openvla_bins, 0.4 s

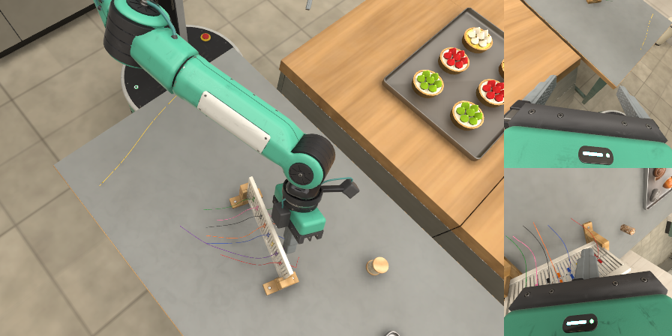R 74 153 727, -9 79 61, 37 59 -71, 0. L 85 -428 938, -22 93 31, -98 -22 -3, 110. Camera 828, 7 -38 -92

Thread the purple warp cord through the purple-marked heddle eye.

157 112 134 150 155 96 0 128 128 128 128 128 128 255
